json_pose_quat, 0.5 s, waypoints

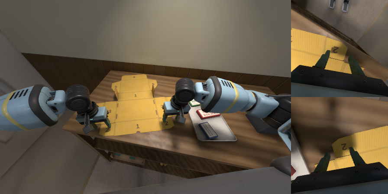R 456 -175 29, 1 7 -100, -1 100 7, 61. L 454 177 33, 0 -7 -100, -1 100 -7, 58. Base. Head -7 46. Camera 197 -10 481, 69 -8 -72, -12 -99 0
{"right": {"position": [0.456, -0.175, 0.029], "rotation": [0.007, -0.006, 0.999, 0.035], "gripper": 0.061}, "left": {"position": [0.454, 0.177, 0.033], "rotation": [0.001, -0.003, 0.999, -0.036], "gripper": 0.058}, "base": [0.000, 0.000, 0.000], "head": [-0.119, 0.799]}

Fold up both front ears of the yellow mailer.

{"right": {"position": [0.452, -0.175, 0.018], "rotation": [0.004, -0.007, 0.999, 0.033]}, "left": {"position": [0.452, 0.177, 0.022], "rotation": [-0.001, -0.002, 0.999, -0.037]}}
